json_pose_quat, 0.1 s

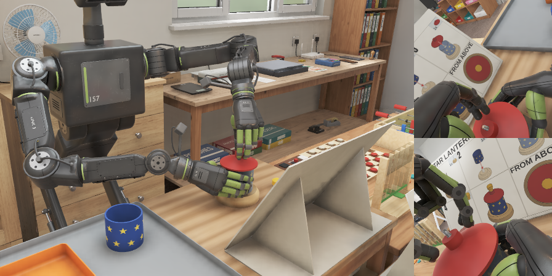R 562 159 870, 0 94 -33, 100 0 0, 77, tips 16 1 124, 22 93 125, 5 94 125, -12 93 122, -27 92 108. L 563 164 943, 0 0 -100, -87 49 0, 40, tips 15 -19 124, 24 -74 126, 7 -74 125, -10 -40 66, -22 -39 60. Base. Camera 1316 -549 1373, -73 58 -36, 61 79 3
{"right": {"position": [0.562, 0.159, 0.870], "rotation": [0.408, -0.576, -0.578, -0.409], "gripper": 0.077, "thumb": [0.016, 0.001, 0.124], "index": [0.022, 0.093, 0.125], "middle": [0.005, 0.094, 0.125], "ring": [-0.012, 0.093, 0.122], "little": [-0.027, 0.092, 0.108]}, "left": {"position": [0.563, 0.164, 0.943], "rotation": [0.001, -0.504, 0.864, -0.001], "gripper": 0.040, "thumb": [0.015, -0.019, 0.124], "index": [0.024, -0.074, 0.126], "middle": [0.007, -0.074, 0.125], "ring": [-0.010, -0.040, 0.066], "little": [-0.022, -0.039, 0.060]}, "base": [0.000, 0.000, 0.000]}

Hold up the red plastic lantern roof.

{"right": {"position": [0.562, 0.159, 0.868], "rotation": [0.410, -0.577, -0.577, -0.408], "gripper": 0.062, "thumb": [0.015, 0.031, 0.122], "index": [0.021, 0.075, 0.125], "middle": [0.005, 0.086, 0.125], "ring": [-0.011, 0.088, 0.122], "little": [-0.029, 0.096, 0.107]}, "left": {"position": [0.563, 0.165, 0.940], "index": [0.024, -0.075, 0.126], "little": [-0.021, -0.039, 0.059]}}
